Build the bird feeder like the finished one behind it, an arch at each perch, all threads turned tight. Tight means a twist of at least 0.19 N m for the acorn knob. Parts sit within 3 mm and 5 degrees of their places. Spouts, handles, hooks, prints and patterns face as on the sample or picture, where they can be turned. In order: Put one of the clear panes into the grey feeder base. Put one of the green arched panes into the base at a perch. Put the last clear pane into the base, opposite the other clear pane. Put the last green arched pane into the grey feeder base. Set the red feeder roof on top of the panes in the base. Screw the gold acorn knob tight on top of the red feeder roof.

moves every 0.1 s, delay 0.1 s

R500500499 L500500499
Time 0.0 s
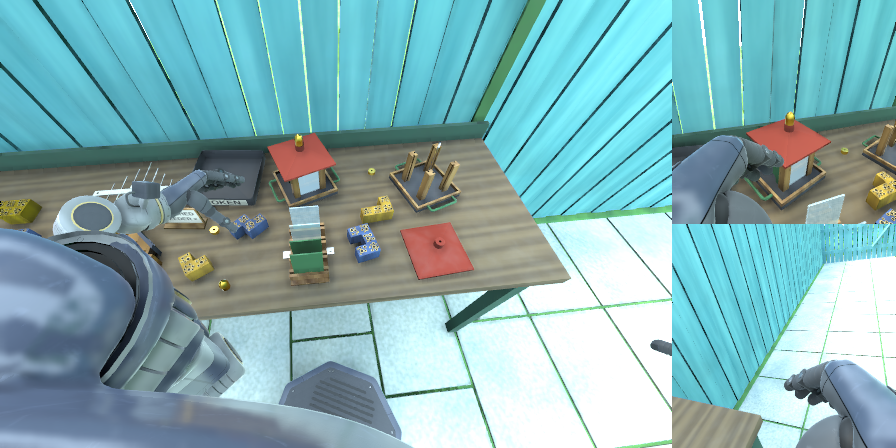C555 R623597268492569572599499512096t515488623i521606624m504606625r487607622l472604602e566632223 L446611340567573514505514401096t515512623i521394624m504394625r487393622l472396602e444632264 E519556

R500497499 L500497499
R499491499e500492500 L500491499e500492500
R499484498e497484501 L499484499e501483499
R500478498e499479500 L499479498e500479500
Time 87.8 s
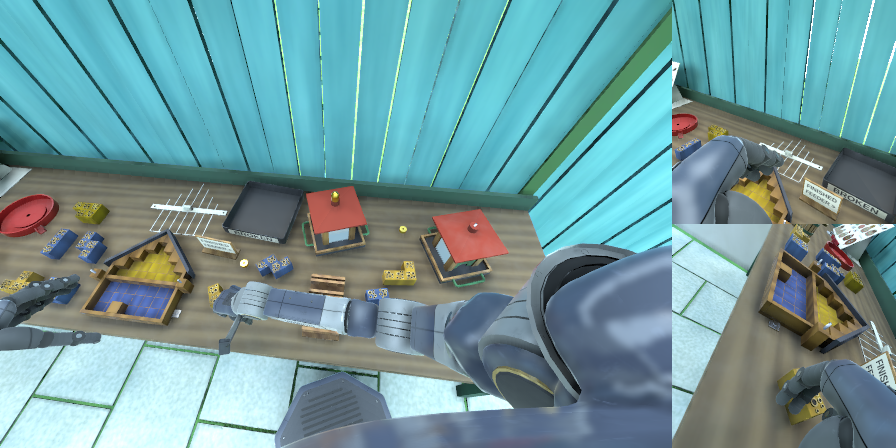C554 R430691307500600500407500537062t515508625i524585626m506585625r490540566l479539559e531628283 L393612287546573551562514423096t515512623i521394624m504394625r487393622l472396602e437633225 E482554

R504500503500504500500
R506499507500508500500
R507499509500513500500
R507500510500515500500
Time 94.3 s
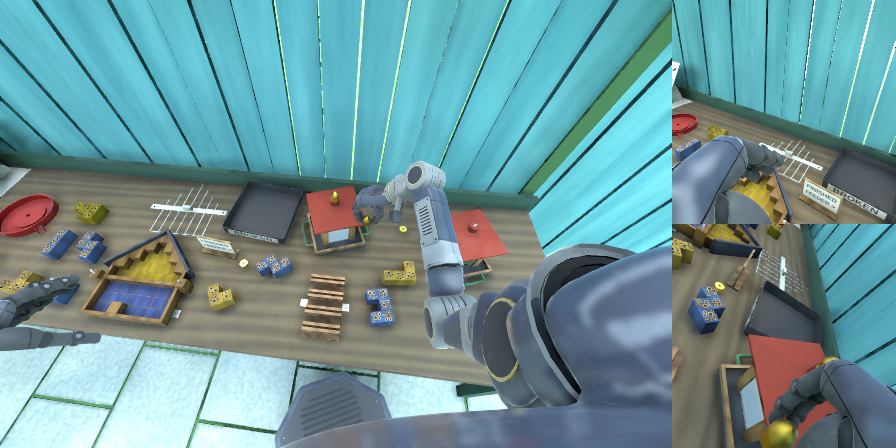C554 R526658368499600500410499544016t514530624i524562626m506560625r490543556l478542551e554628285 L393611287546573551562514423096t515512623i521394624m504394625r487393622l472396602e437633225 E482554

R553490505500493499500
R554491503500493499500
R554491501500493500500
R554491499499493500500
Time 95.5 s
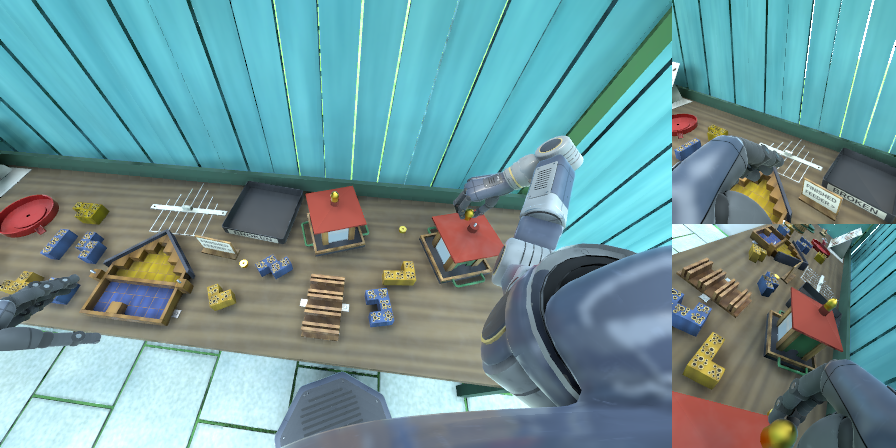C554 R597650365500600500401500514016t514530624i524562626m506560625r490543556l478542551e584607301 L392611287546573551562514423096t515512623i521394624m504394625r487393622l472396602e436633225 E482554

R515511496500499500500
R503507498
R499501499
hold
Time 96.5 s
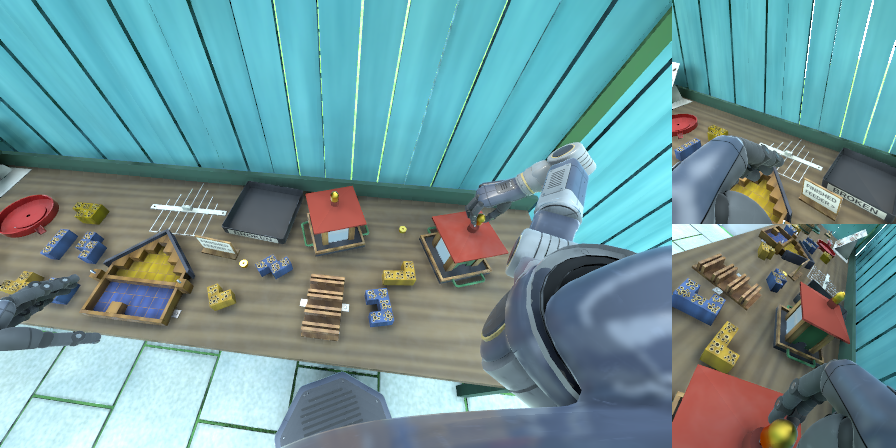C554 R603654364500600500401500512016t514530624i524562626m506560625r490543556l478542551e588602303 L392611287546573551562514423096t515512623i521394624m504394625r487393622l472396602e436633225 E482554

hold
hold
R500501499
R499503499
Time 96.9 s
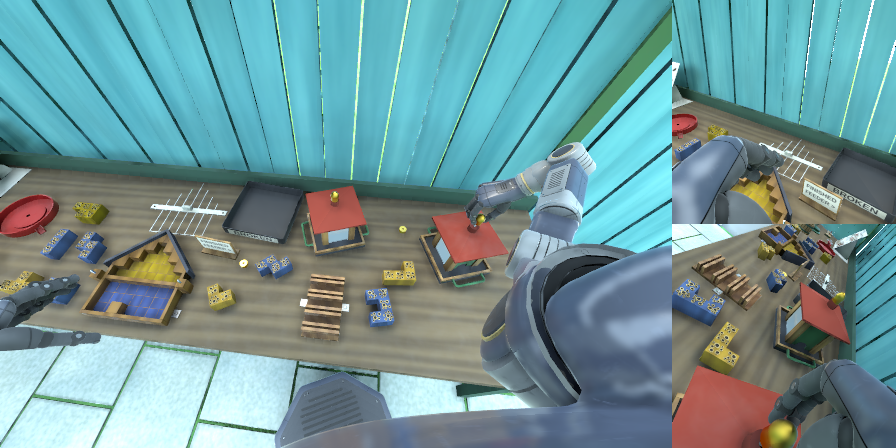C554 R603654364500600500401500512016t514530624i524562626m506560625r490543556l478542551e588603303 L393611287546573551562514423096t515512623i521394624m504394625r487393622l472396602e436633225 E482554

R499502499
R499501499
R499502499
R499503498t503514496
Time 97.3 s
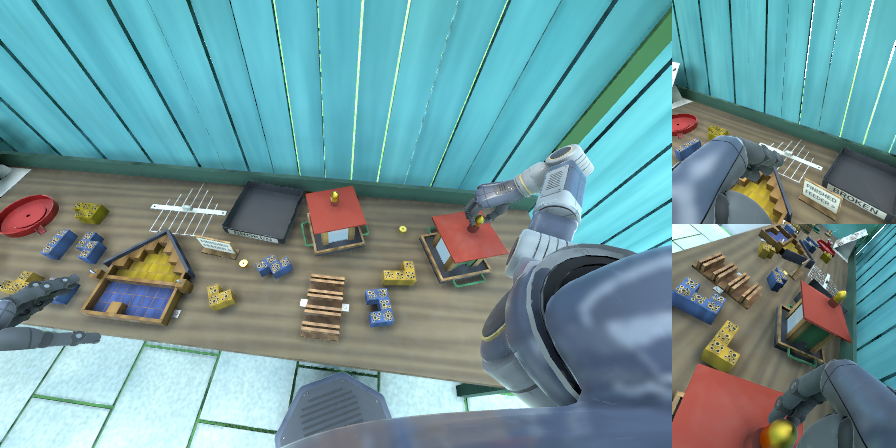C554 R603655364500600500401500512016t514530624i524562626m506560625r490543556l478542551e588603303 L392611287546573551562514423096t515512623i521394624m504394625r487393622l472396602e436633225 E482554

R500504498
R500505498
R499503499
hold
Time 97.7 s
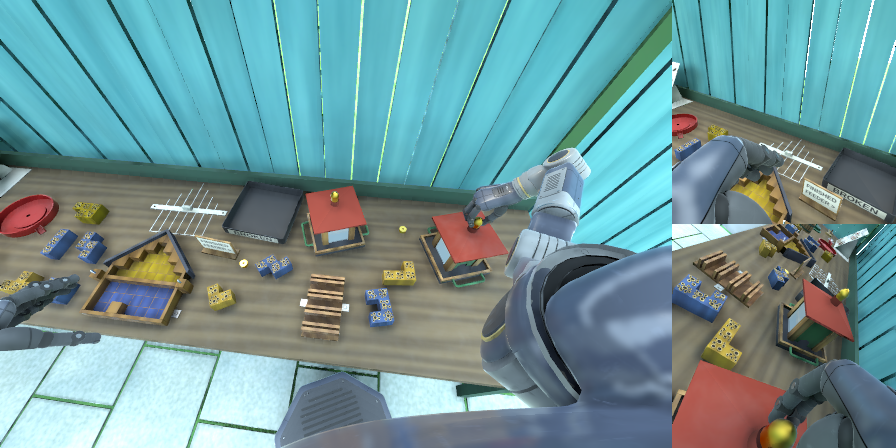C554 R603658364500600500401500512016t515530624i524562626m506560625r490543556l478542551e588603303 L393611287546573551562514423096t515512623i521394624m504394625r487393622l472396602e436633225 E482554

hold
R500499498500508500500
R500499498500518500500
R500500498500532499500
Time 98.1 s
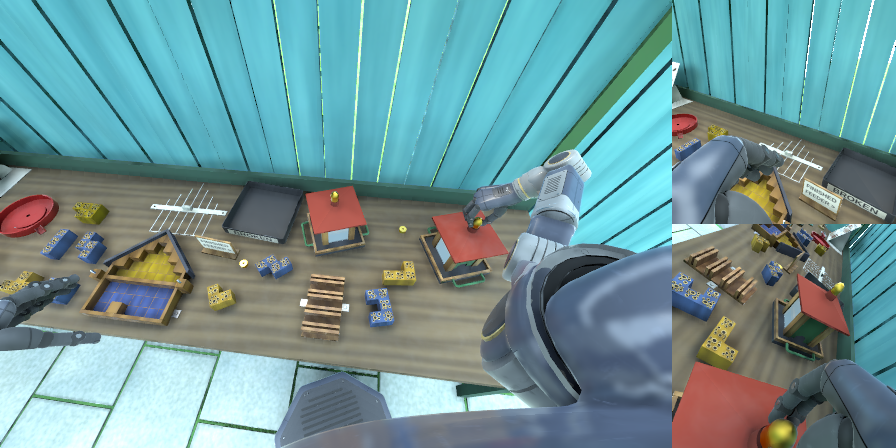C554 R603658364500600499402500521016t515530624i524562626m506560625r490543556l478542551e587604302 L392611287546573551562514423096t515512623i521394624m504394625r487393622l472396602e436633225 E482554

R500500498500545499500
R500499498501550500500e472537465
R500499498501551500500
R499500498500551500500
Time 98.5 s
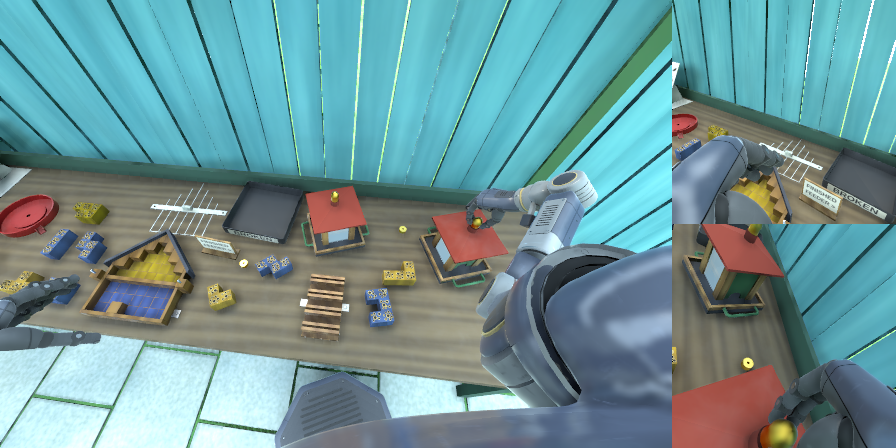C554 R603658364500600500436500577016t514530624i524562626m506560625r490543556l478542551e578619289 L393611287546573551562514423096t515512623i521394624m504394625r487393622l472396602e437633225 E482554

R499500498500551500500
R499499498500551500500
R499499499500551500500
R499500499500550500500
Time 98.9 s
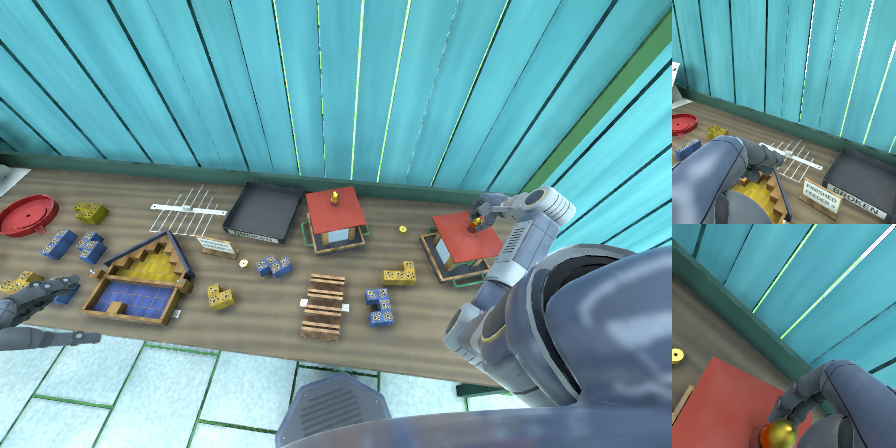C554 R603658364499600500509500600016t514530624i524562626m506560625r490543556l478542551e563629278 L393612287546573551562514423096t515512623i521394624m504394625r487393622l472396602e437633225 E482554

R499499499500549499500
R498499499500549499500
R499499499500549500500
R499500500499550500500
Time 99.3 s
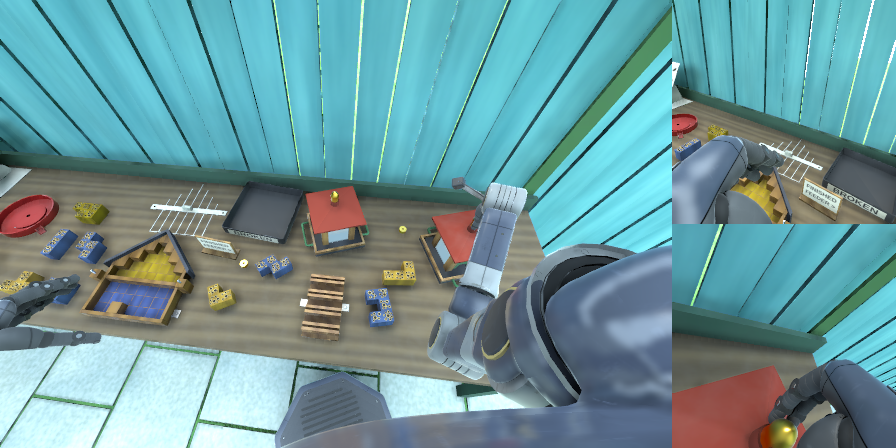C554 R603658364499600500575500567016t514530624i524562626m506561625r490543556l478542551e555631276 L393612287546573551562514423096t515512623i521394624m504394625r487393622l472396602e437633225 E482554

R499499500499551500500
R499499500500551499500e504486537
R499499500499551499500
R500499500499551500500
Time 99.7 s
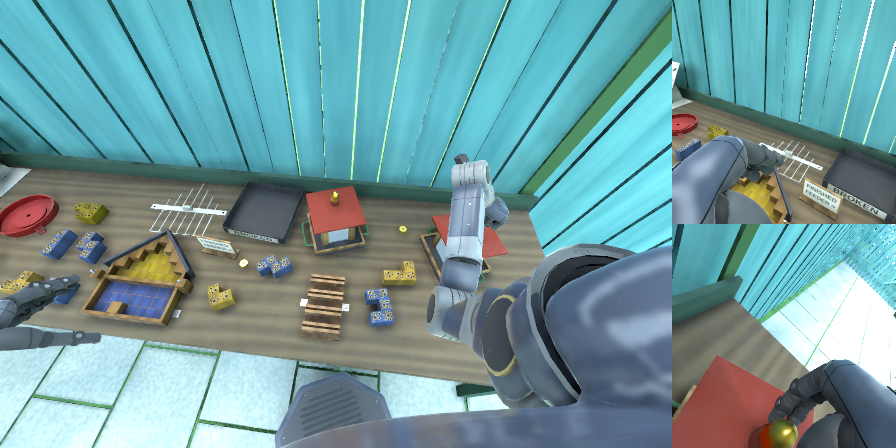C554 R603658364500600501600500496016t514530624i524562626m506560625r490543556l478542551e556627288 L393612287546573551562514423096t515512623i521394624m504394625r487393622l472396602e437633225 E482554

R500499501499551500500
R500499500500551500500
R500499500500549501500
R500499500499533501500
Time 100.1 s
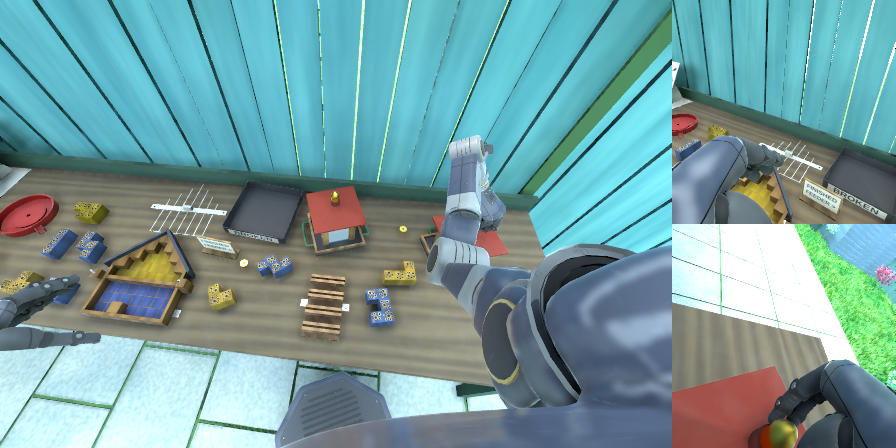C554 R603658363501600501568500427016t514530624i524561626m506560625r490543556l478542551e557615308 L393612287546573551562514423096t515512623i521394624m504394625r487393622l472396602e437633225 E482554

R500498500499513500500
hold
hold
R500499500500498501500t504512497i499492497m499495498
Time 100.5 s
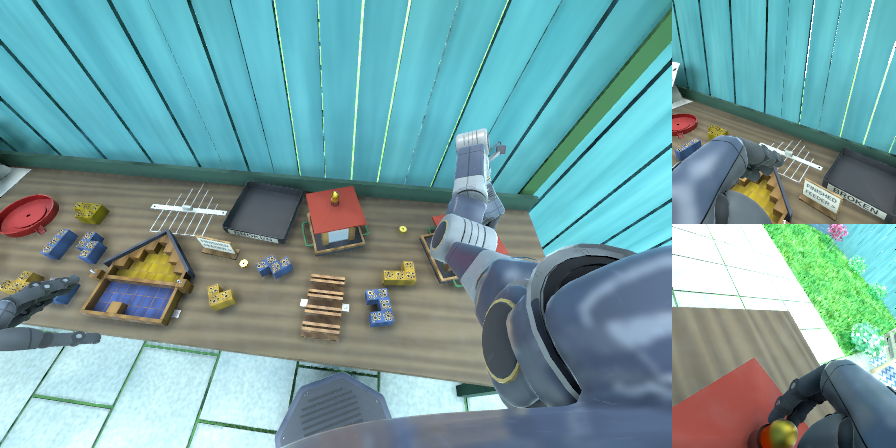C554 R603658363501600500552499414016t514530624i524561626m506560625r490543556l478542551e559607315 L393612287546573551562514423096t515512623i521394624m504394625r487393622l472396602e437633225 E482554

R500500500500493501500t502505499i500497499m500498499
R501500500501475500500t500499500i500501500m500501500
R501500500501456500500t499498500i500502500m501502500
R500500500500448500500t499497500i499503500m500503500
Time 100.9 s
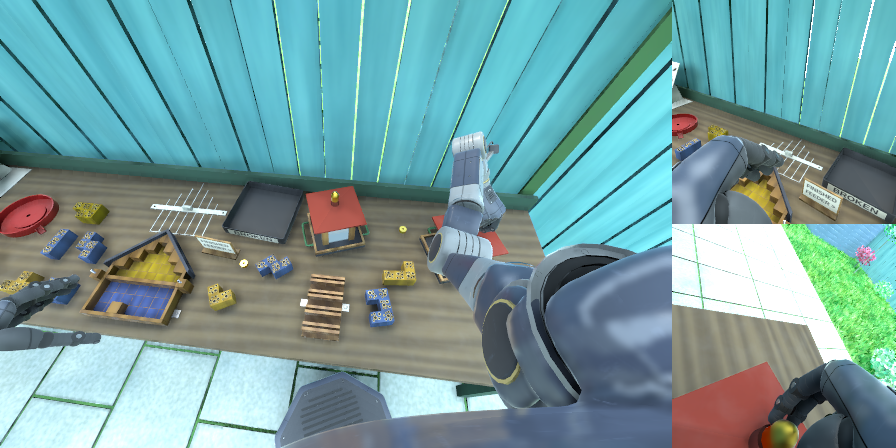C554 R603658364500600501572500431019t514528624i524562626m506562625r490543556l478542551e558611311 L393612287546573551562514423096t515512623i521394624m504394625r487393622l472396602e437633225 E482554

R499500499500447500500t500496500i500504500m500503500
R499500499500447500500t500494500i500506500m500507500r500499504l500499503
R500500498500448500500t501497500i500505500
R500499498500448500500t501499500r500498507l501498506
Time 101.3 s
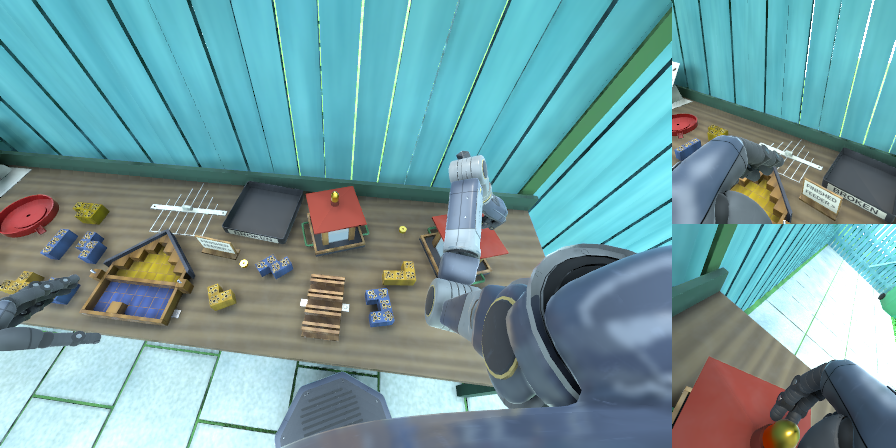C554 R603658364499600500600501505029t514523624i524568626m506567626r490542558l478541552e555626291 L393612287546573551562514423096t515512623i521394624m504394625r487393622l472396602e437633225 E482554

R500499499500448500500t501501500m500501500r500500504l500499503
R500500499501449500500r500501503
R500500499501450500500r500500502l500500502e512503481
R501500499501450500500e522499487
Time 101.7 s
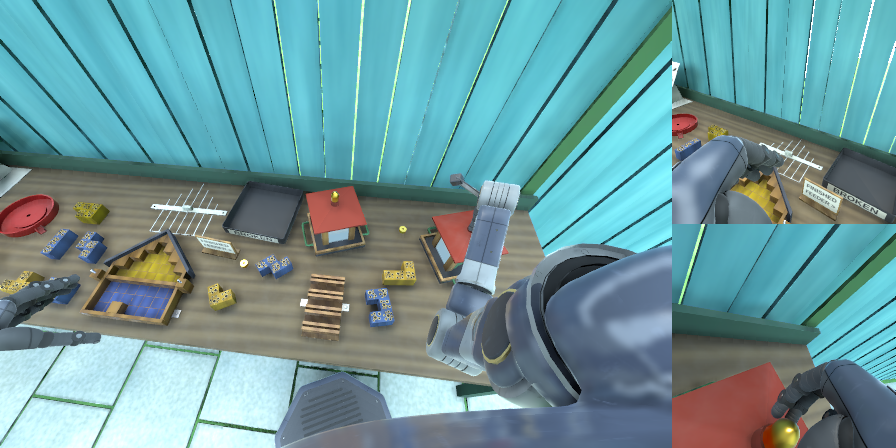C554 R603658364499600500567501574031t515524624i524570626m506570626r490542563l478540556e555631277 L393612287546573551562514423096t515512623i521394624m504394625r487393622l472396602e437633225 E482554

R501500499500450500500
R501500499500449500500r500499501l500500502
R501500499500448500500r500499501
R501499499500447501500r500499501l501500501
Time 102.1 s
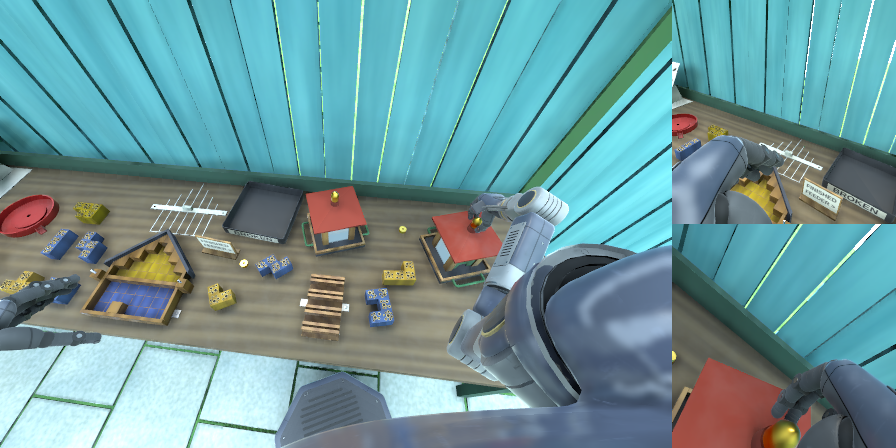C554 R603658364501600500497500600031t515524624i524570626m506570626r490541565l478539559e564629276 L392612287546573551562514423096t515512623i521394624m504394625r487393622l472396602e437633225 E482554

R501499499500447501500r500500501
R501499498500447500500r500500501
R500499498500447500500
R500499499500448500500
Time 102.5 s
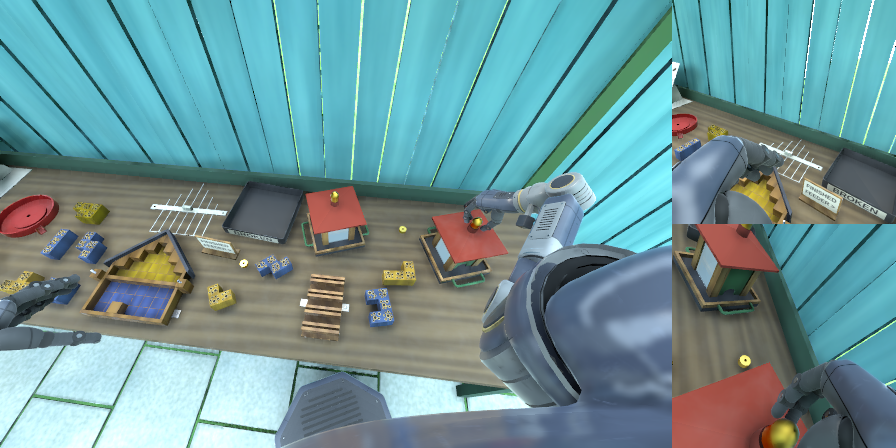C554 R603658364501600500425501566031t515524624i524570626m506570626r490540566l479539559e580619286 L392612287546573551562514423096t515512623i521394624m504394625r487393622l472396602e437633225 E482554

R500499499500449500500
R500498498500466501500
R499498498500487501500
hold
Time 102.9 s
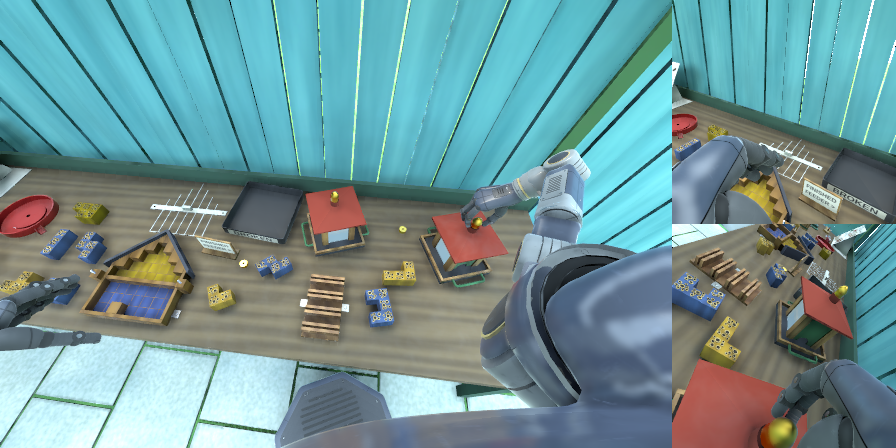C554 R603658364499600500401499512031t515524624i524570626m506570626r490540566l479539559e590602301 L392612287546573551562514423096t515512623i521394624m504394625r487393622l472396602e437633224 E482554

hold
Rt500502500i500497500m500497500
Rt500505500i500494500m500494500
hold
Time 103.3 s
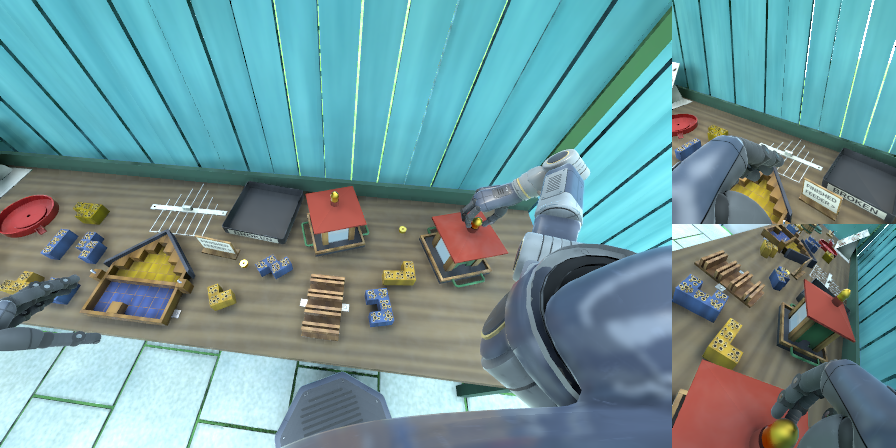C554 R603658364500600500401500512029t515525624i524568626m506568626r490540566l479539559e590602302 L392612287546573551562514423096t515512623i521394624m504394625r487393622l472396602e437633225 E482554

Rt500504500i500494500m500494500
Rt500504500i500494500m500494500
Rt500499500i500494500m500494500
Rt500501499i500498499m500498499
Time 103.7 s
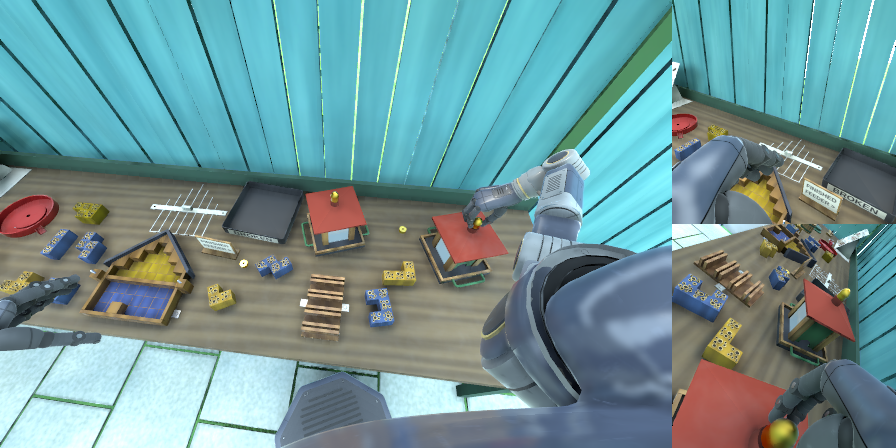C554 R603658364500600500401500512019t515528625i524563626m506562626r490540566l479539559e590602301 L393612287546573551562514423096t515512623i521394624m504394625r487393622l472396602e437633225 E482554

Rt501508498i499496498m500497498r500500499l500500499
Rt501514496i499494497m500496497r500500497l500500497
Rt502515496i499493498m500494497
R500499498500502500500i499492498r500500497
R500499498500517499500r500500497l501501498
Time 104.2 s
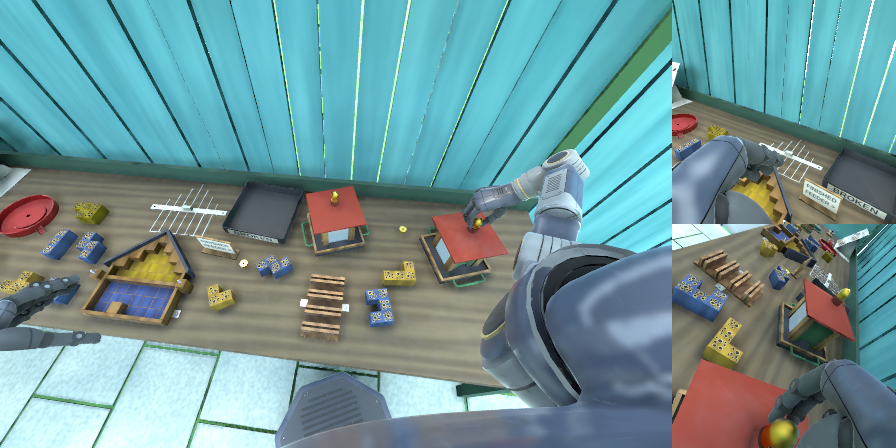C554 R603658364500600500401500512017t515530624i524562625m507561625r490540564l479540557e590602301 L392612287546573551562514423096t515512623i521394624m504394625r487393622l472396602e437633225 E482554

R500499498500537499500m499493497l501501498e490535467
R500499498500549500500r500500497l500501498
R500499498501552500500
R500499498501553500500r500501497l500500498
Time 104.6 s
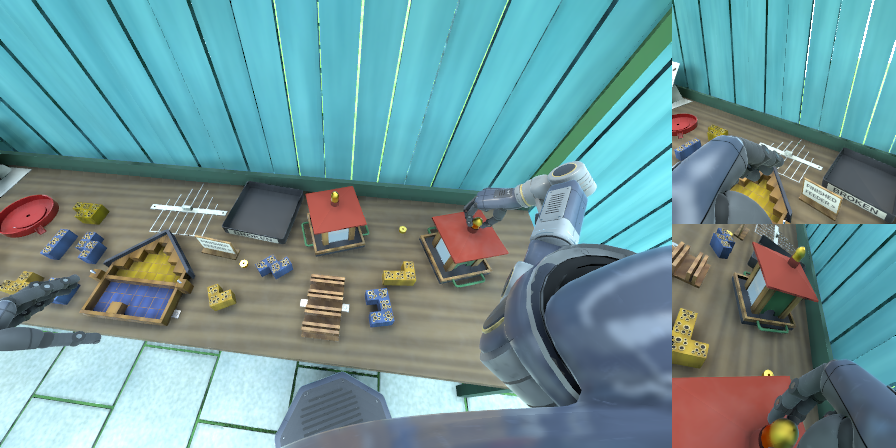C554 R603658364500600499417500556016t514530624i524562626m506561625r490540561l479541555e585614290 L393612287546573551562514423096t515512623i521394624m504394625r487393622l472396602e437633225 E482554

R499499499500553500500
R499499499500553500500r500501498l500501498
R499499499500553500500
R499499499500553500500r499501498l500501498
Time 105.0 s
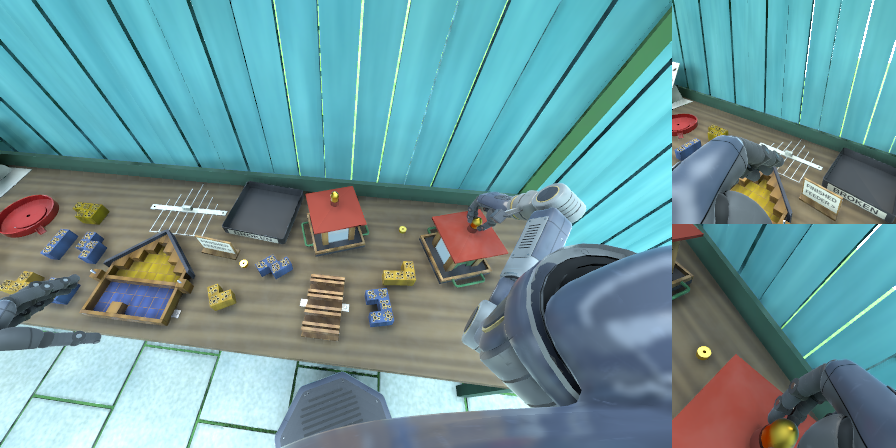C554 R603658364500600500483500599016t514530624i524561626m506561625r490541558l479541553e569627278 L392612287546573551562514423096t515512623i521394624m504394625r487393622l472396602e437633225 E482554

R499499499500551499500
R499499499500550499500e477504503
R499499499500551499500
R499499499499551499500
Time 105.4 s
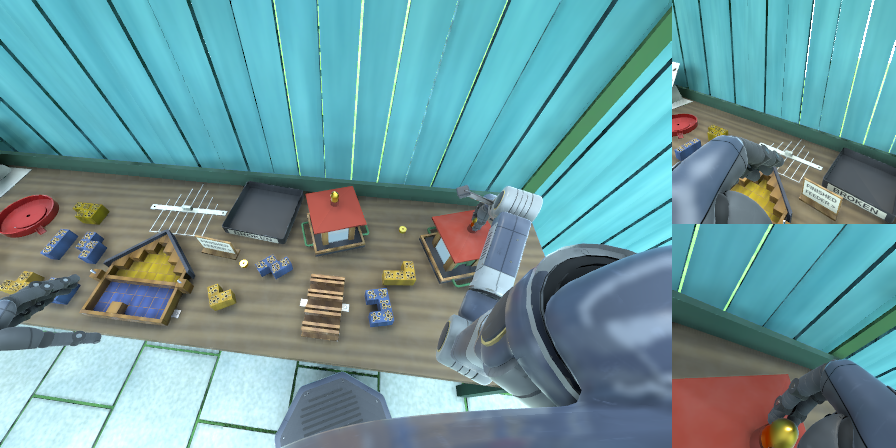C554 R603658364499600500558500582016t514530624i524562626m506561625r490542556l478542551e558631275 L392612287546573551562514423096t515512623i521394624m504394625r487393622l472396602e437633225 E482554

R499499500499552500500
R499499500500553500500
R499499500500553499500
R500499500499553499500
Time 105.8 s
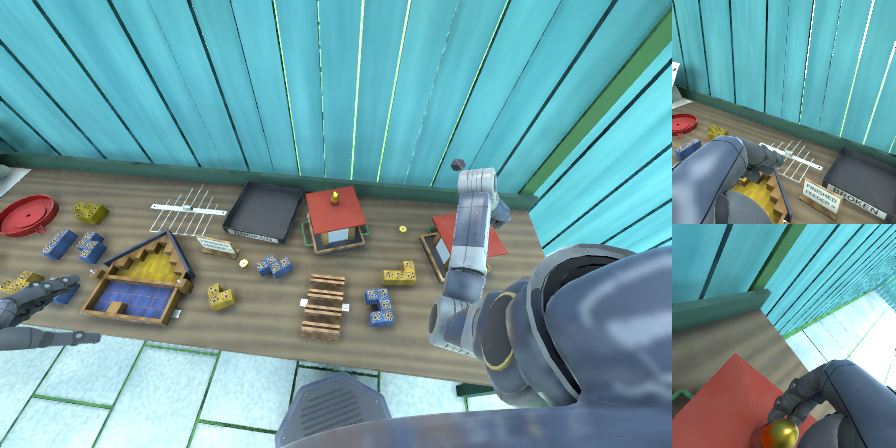C554 R603658364499600501599501516016t514530624i524561626m506561625r490542556l478542551e556628285 L393612287546573551562514423096t515512623i521394624m504394625r487393622l472396602e437633225 E482554

R500499500499553500500t504514496i498492497m500494498r500501500
R500499500499553500500
R500499500500553501500
R500498500500541500500
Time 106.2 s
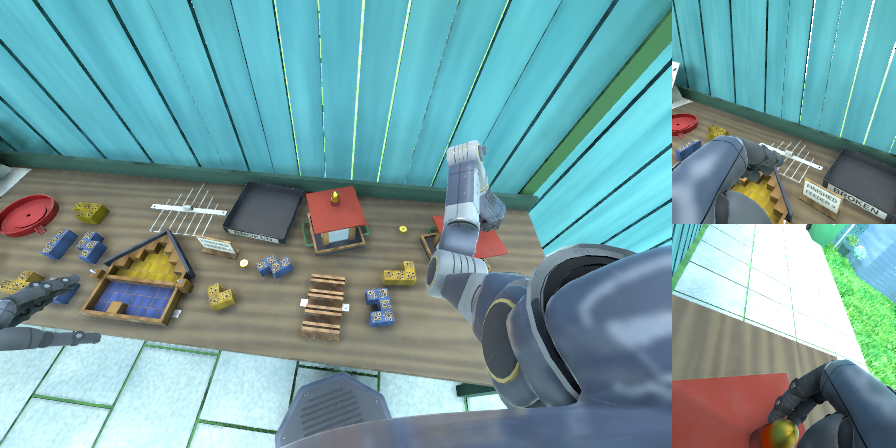C554 R603658363500600500580500440016t514529624i524561625m506560625r490542556l478542551e557616306 L393612287546573551562514423096t515512623i521394624m504394625r487393622l472396602e437633225 E482554

R500498500499519500500
hold
hold
R500499500500498501500t503511497i499494498m500496498
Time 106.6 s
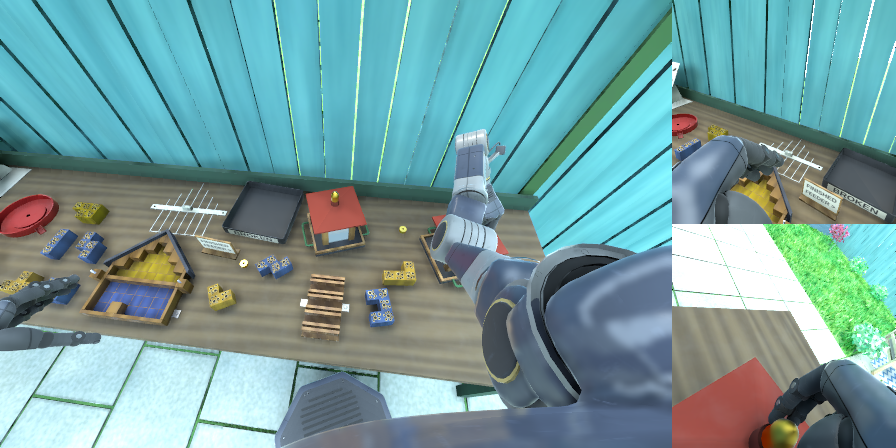C554 R603658363501600500552499415016t514529624i524561625m506560625r490543556l478542551e559607315 L393612287546573551562514423096t515512623i521394624m504394625r487393622l472396602e437633225 E482554

R500499500500493501500t501504499i500498499m500499499
R501499500501475500500t500499500i500501500m500501500
R501499499501457500500t499498500i500502500m500502500
R500499499500449500500t500497500i500503500m500503500
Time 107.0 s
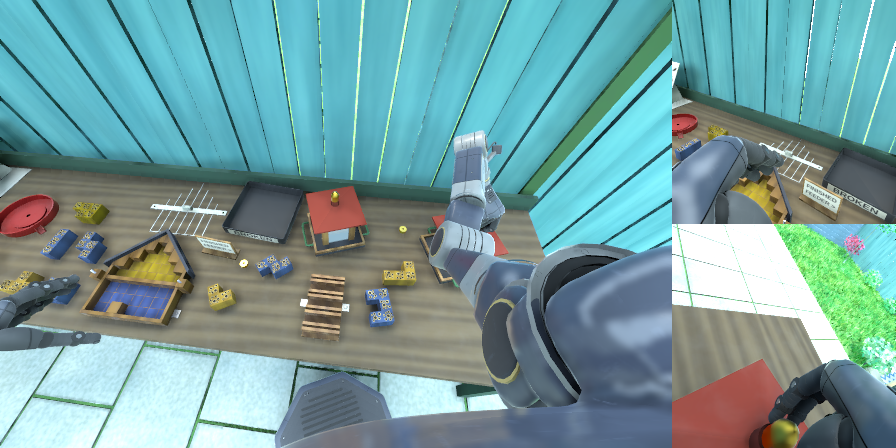C554 R603658364500600500566500425018t515529624i524562625m506562625r490543556l478542551e558612311 L393612287546573551562514423096t515512623i521394624m504394625r487393622l472396602e437633225 E482554

R499500499500447500500t500496500i500504500m500504500
R499500499500447500500t500494500i500506500m500507500r500500503l500498504
R500500499500448500500t500497500r500499504l500499503
R500499499500448499500t500499500r500498507l501498506
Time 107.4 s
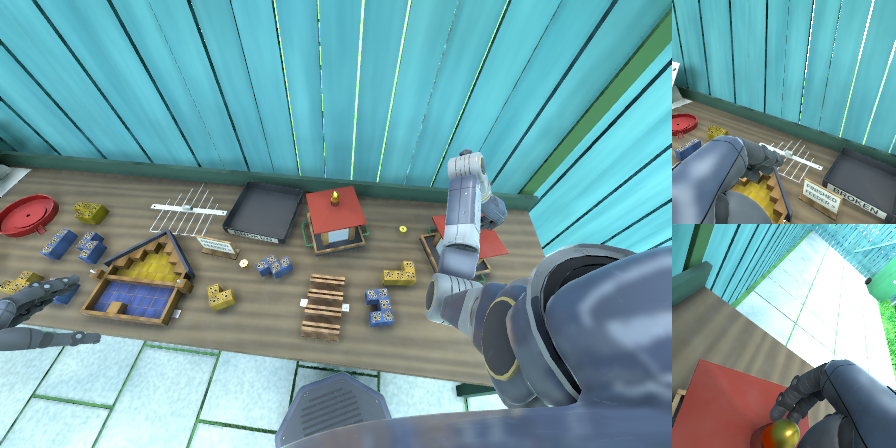C554 R603658364499600500600501495027t515524624i524567625m506567625r490542557l478541551e556626291 L393612287546573551562514423096t515512623i521394624m504394625r487393622l472396602e437633225 E482554

R500499498500448499500t500501500m500501500r500499504l500500503
R500499498500448500500r500500504l500500503e504507475
R500500499501449500500r500500502l500500502e513503482
R501500500501450500500r500500502e520499489
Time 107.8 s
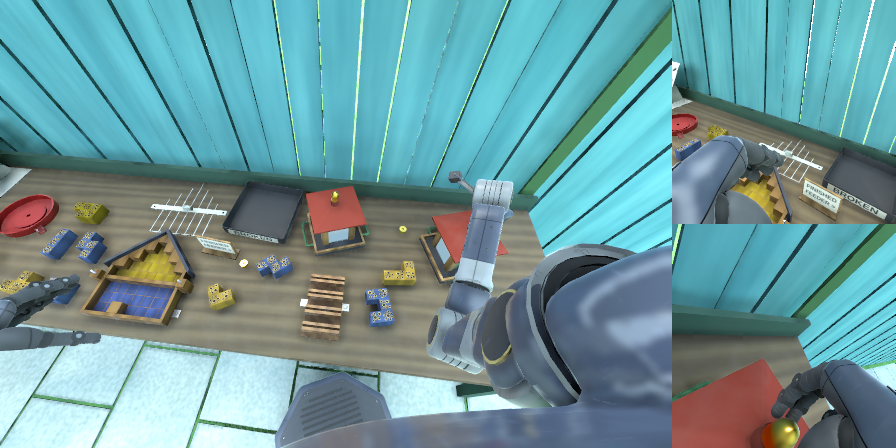C554 R603658364500600499574501568032t515523624i524570625m506570625r490541563l478540557e556631277 L393612287546573551562514423096t515512623i521394624m504394625r487393622l472396602e437633225 E482554

R501500499500450501500r500500502
R501500499500450501500r500500502l501500501
R501500499500448501500r500499501
R501499499500447500500
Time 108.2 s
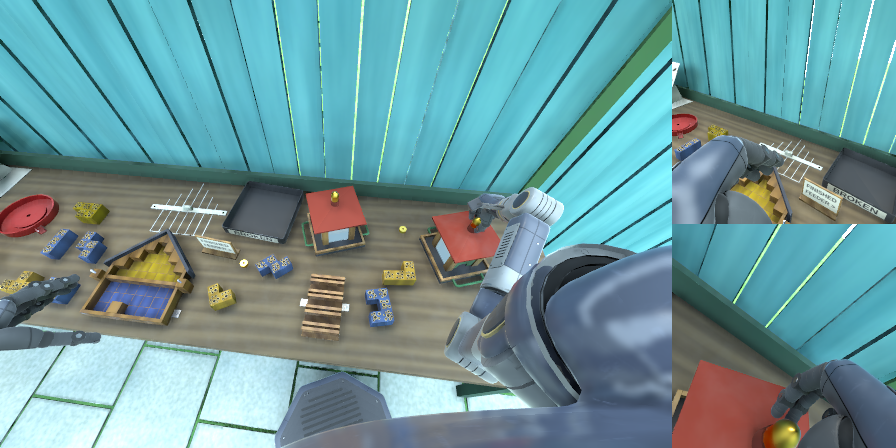C554 R603658364500600500506500600031t515523624i524570625m506570625r490541565l478540558e565629276 L392611287546573551562514423096t515512623i521394624m504394625r487393622l472396602e437633225 E482554

R501499499500447500500l500499501e540476523
R500499498500447501500
R501499498500448501500
R500499499500449500500
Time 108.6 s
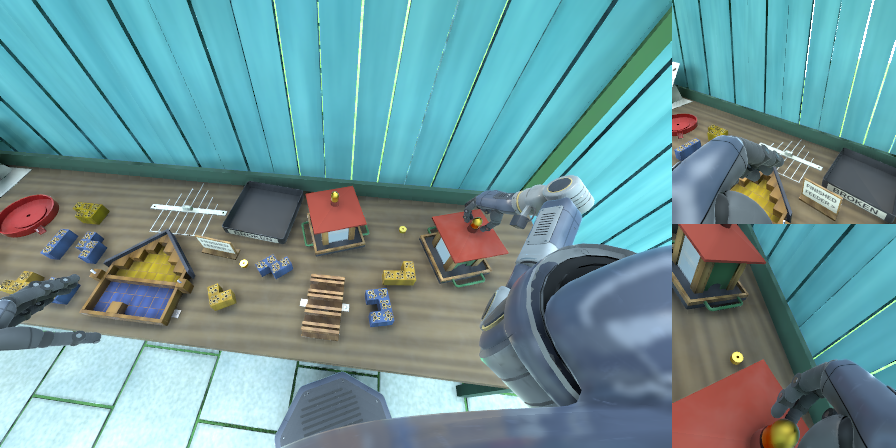C554 R603658364500600500432500574031t515523624i524570625m506570625r490540566l479539559e581619285 L392612287546573551562514423096t515512623i521394624m504394625r487393622l472396602e436633225 E482554

R500498499500450500500
R500498498500465500500
R499498498500486500500
hold
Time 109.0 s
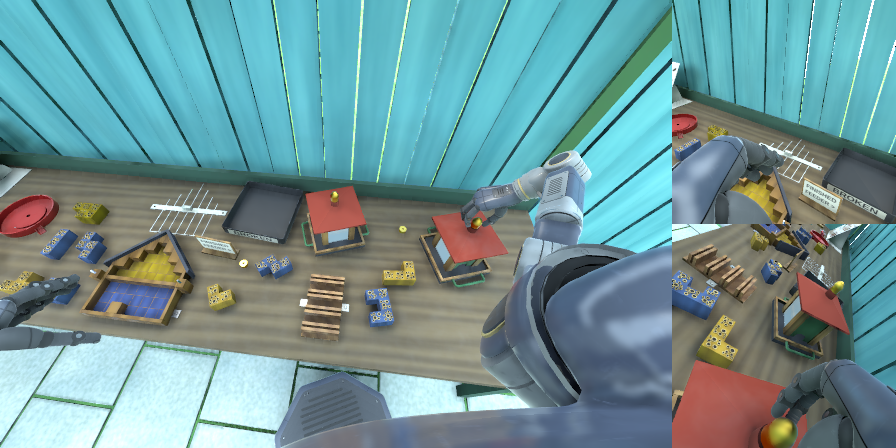C554 R603658364500600500401500514031t515523624i524570625m506570625r490540566l478539560e590602300 L392612287546573551562514423096t515512623i521394624m504394625r487393622l472396602e436633225 E482554

hold
Ri500498500m500498500
Rt500504500i500495500m500495500
Rm500495500
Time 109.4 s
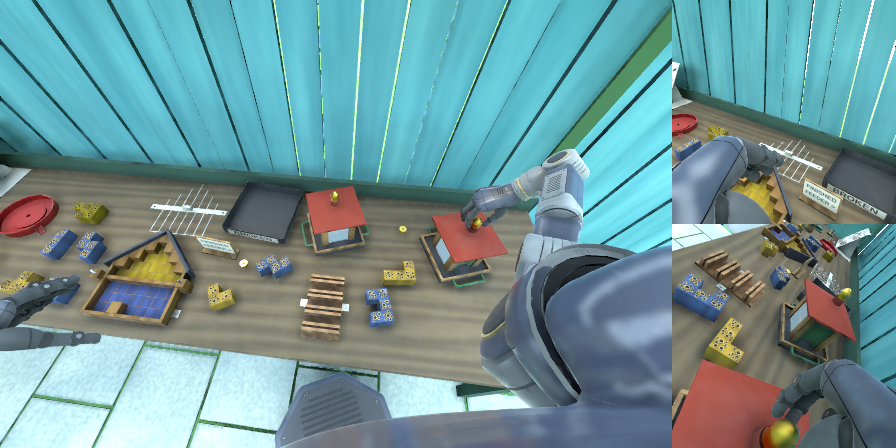C554 R603658364500600500401500512031t515523624i524569625m506570625r490540566l478539560e590602301 L393611287546573551562514423096t515512623i521394624m504394625r487393622l472396602e437633225 E482554

Ri500495500m500495500
Rt500503500i500495500m500495500
Rt500503500i500495500m500495500
Ri500499500m500495500
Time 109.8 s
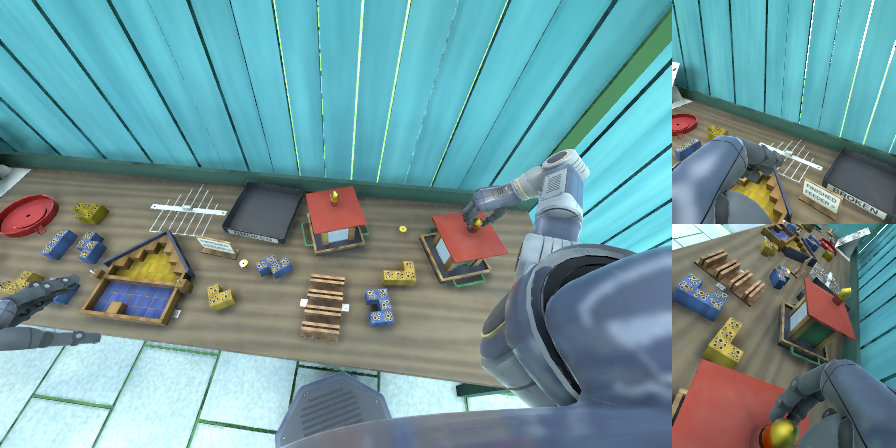C554 R603658364500600500401500512021t515527624i524564626m506563625r490540566l478539560e590602301 L393612287546573551562514423096t515512623i521394624m504394625r487393622l472396602e437633225 E482554

Rt500501500i499498499m500499499
Rt501506498i499495498m500497498r500500499l500501499
Rt501510497i499494498m500496497r500500497l501500497
Rt501509498l501501497
R500499499500515500500m500495498r500500497
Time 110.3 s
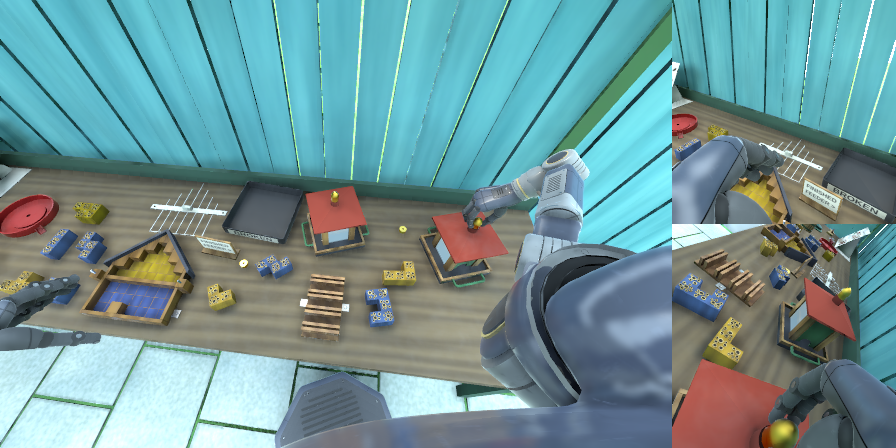C554 R603658364500600500401500512017t515529624i524562625m506561625r490540564l479539558e590602301 L393611287546573551562514423096t515512623i521394624m504394625r487393622l472396602e437633225 E482554

R500499499500536500500i499494499r500500497l501501497
R500499498501548500500m500496499
R500499498501552500500t501510497i499493498r500500497
R500500498500553500500t502511497m500494498r500501497l500500498
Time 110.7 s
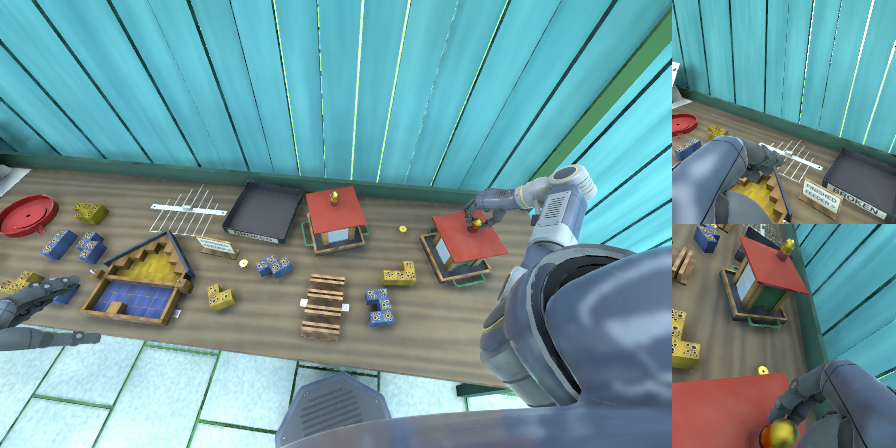C554 R603658364500600500422500562017t514530624i524562626m506561625r490540561l479540555e585614290 L393611287546573551562514423096t515512623i521394624m504394625r487393622l472396602e436633225 E482554

R499500499500553500500t503512496i498492497m500493497l500500498
R499499499500553500500t503512497r500501497l500500498
R499499499500552500500l500501498
R499499499500552500500r500501498
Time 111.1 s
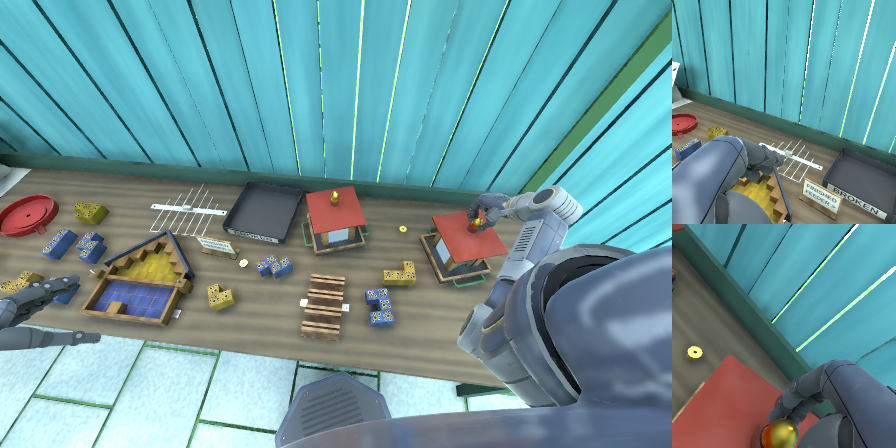C554 R603658364500600500492500600016t514530624i524562625m507561625r490541557l479540552e569627278 L393612287546573551562514423096t515512623i521394624m504394625r487393622l472396602e437633225 E482554

R499499499500551500500
R499499499500550500500e479504502
R499499499499550500500m499494498r499502499l500501500
R499499499499551500500
